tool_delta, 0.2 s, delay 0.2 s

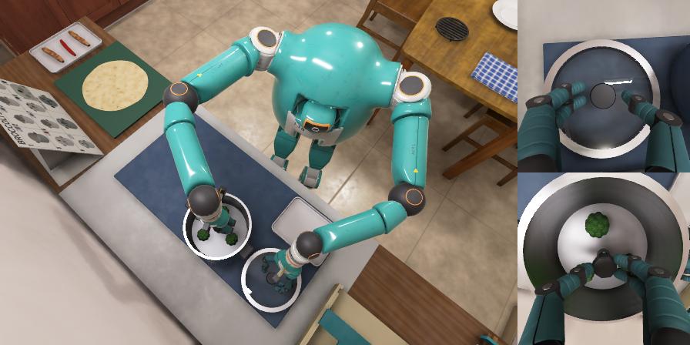R -90 852 192, 3 100 -1, 96 -4 -29, 27, tips 0 -22 145, 12 22 147, -12 22 146. L 85 977 49, -36 88 -31, -68 -1 74, 51, tips 0 34 145, 12 -33 147, -12 -33 147. Base. Camera 1028, 4 92 40, 100 -4 0

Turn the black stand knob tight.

R500500501500500503485t500523490i500481494m500482493 L499500501500500500501t500500500i500500500m500499500 B500500500
